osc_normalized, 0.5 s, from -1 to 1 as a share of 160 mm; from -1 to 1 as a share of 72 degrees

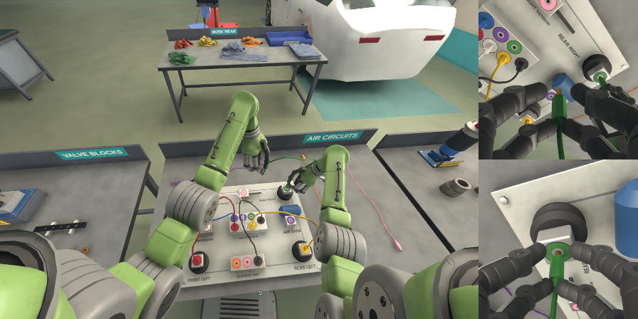R 536 -235 121, 8 38 -92, -99 12 -4, 19, tips 19 -17 147, 18 18 147, -18 5 143, -18 -12 147. L 510 -63 292, -16 -26 -95, 83 -56 1, 19, tips 18 18 147, 18 -17 146, -18 -8 146, -18 11 147. Base. Camera 109 1 831, 63 2 -78, 3 -100 0

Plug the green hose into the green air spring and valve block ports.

[-0.020, 0.022, -0.155, 0.004, 0.018, 0.000, 0.70, 0.000, 0.000, 0.000, 0.000, 0.000, 0.000, 0.000, 0.022, 0.037, 0.000, 0.000, 0.000, -0.007, 0.003, 0.004, 0.000, 0.000, 0.000, 0.70, 0.000, 0.000, 0.000, 0.000, 0.000, 0.000, 0.000, 0.000, 0.000, 0.000, 0.000, 0.000, 0.000, 0.000, 0.000]
